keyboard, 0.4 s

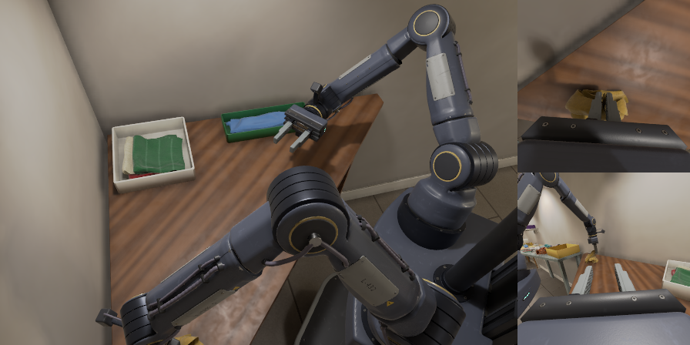R 98 699 654, -60 0 -80, -80 0 60, 40. L -169 816 176, -8 100 3, 38 1 93, 7. Base. Camera 889, 3 78 62, 100 -4 0

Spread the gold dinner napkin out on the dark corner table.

L> d14 r75 w7 i1 e3 j8 x2
